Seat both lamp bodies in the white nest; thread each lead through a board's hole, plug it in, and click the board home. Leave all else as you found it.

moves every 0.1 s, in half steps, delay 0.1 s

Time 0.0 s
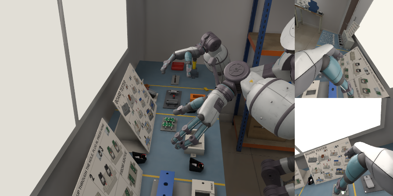C529 R537651590465564431412502547119t521486652i530630654m506630655e634703669 L523630440421560514508488599119t521513652i530370654m506370654e636620374

hold
R500496500 L500496500
R500486500e497494492 L502486500e500492500
R502472500e497484486 L502472500e502478500
R502460498e497472484 L502460500e504460500
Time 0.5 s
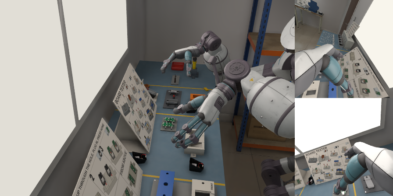C529 R537648590465563431412501547119t521486652i530630654m506630655e633701668 L523626440421560514508488599119t521513652i530370654m506370654e636618374

R502452500e495464486 L502452498e506448501
R500446500e493460485 L500446500e508442503
R500448500e495458488 L500448500e508442503
R500454500e501460492 L500456500e506446501
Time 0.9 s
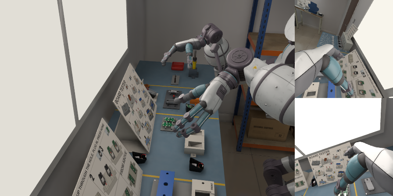C529 R537637590465563431412501547119t521486652i530630654m506630655e632693665 L524616440421560514508488599119t521513652i530370654m506370654e637606374

R500454500e501460492 L500454500500500502500e506448501
R500454500500500502500e501458492 L500454500e506446501
R500458500e503460494 L500456500e506448501
R500460500e501462494 L500460500e504452500
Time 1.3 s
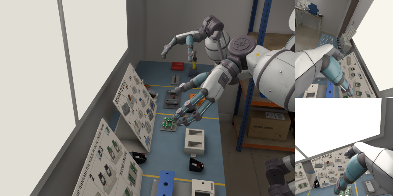C529 R537627590464563431412501547119t521486652i530630654m506630655e632684663 L524606440421559514508488599119t521513652i530370654m506370654e639595374

R500460500e501462492 L500460500e504454500
R500458500e501460492 L500460500e506450501
R500458500e501460492 L500458500e506448501
R500460500e503460492 L502458500e504450500
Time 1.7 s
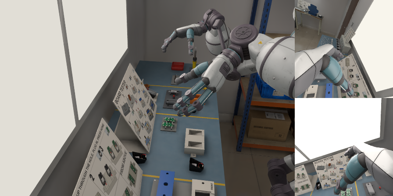C529 R537618590464563431412501547119t521486652i530630654m506630655e632676662 L524598440421559514508488599119t521513652i530370654m506370654e640585374

R500458500e503458492 L500456500e506448501
R500458500e505458492 L500458500e506446501
R500460500e505460490 L500460500e506444503
R500466500e509464489 L500466500e504448502
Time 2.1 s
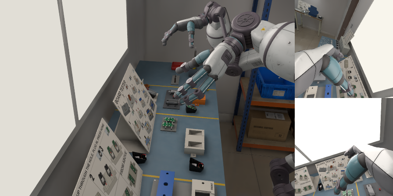C529 R537609590464563431412501547119t521486652i530630654m506630655e633668660 L524589440421559514508488599119t521513652i530370654m506370654e641573375

R498476500e515468489 L498474500500500498500e504450500
R498492500500500498500e513484489 Le500468500
R498502500e505498490 L498500502
R498506500
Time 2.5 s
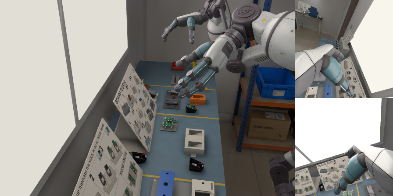C529 R537607590465563431411502547119t521486652i530630654m506630655e636664658 L524586440421560514508488599119t521513652i530370654m506370654e641566375

L498498500
hold
hold
R502498500 B499501500
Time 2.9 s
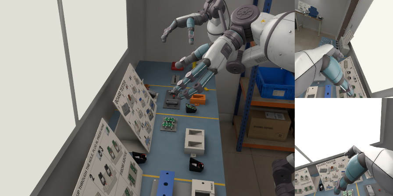C529 R537607590465563431412501547119t521486652i530630654m506630655e635664658 L523586440421560514508488599119t521513652i530370654m506370654e641566375

B497505502
B493512504
B489519506
B486525507
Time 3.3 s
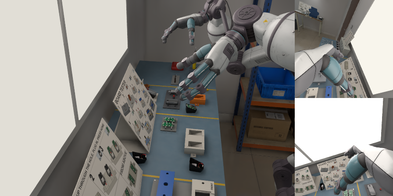C529 R538607584466563431411502546119t521486652i530630654m506630655e636665652 L525586434421560513507488599119t521514652i530370654m506370654e644566370

B483530509
B481533510
B480535510
B479535510
